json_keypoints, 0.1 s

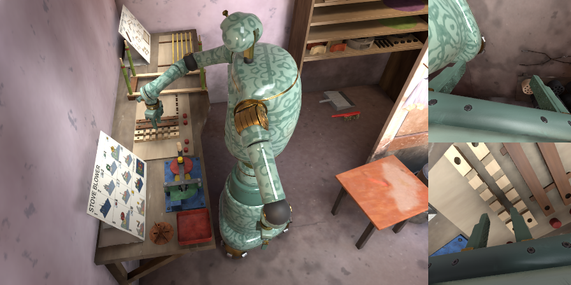R 503 -128 910, 1 0 -100, -28 -96 -1, 36. L -22 362 636, 6 -5 -100, 8 100 -4, 110. Base. Camera 142 1045 2020, 4 -68 -73, -100 -1 -4
{"right": {"points": [501.4, -128.8, 1029.6, 510.4, -101.6, 909.7, 494.6, -155.1, 909.4]}, "left": {"points": [-29.0, 367.5, 755.3, -16.8, 426.8, 632.9, -27.0, 297.3, 638.2]}, "base": [0.0, 0.0, 0.000]}

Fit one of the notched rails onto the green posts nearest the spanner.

{"right": {"points": [501.4, -129.8, 1029.5, 510.4, -102.3, 909.7, 494.6, -155.8, 909.2]}, "left": {"points": [-29.1, 366.7, 755.7, -16.8, 426.2, 633.5, -27.0, 296.7, 638.5]}, "base": [2.2, -46.0, 0.079]}
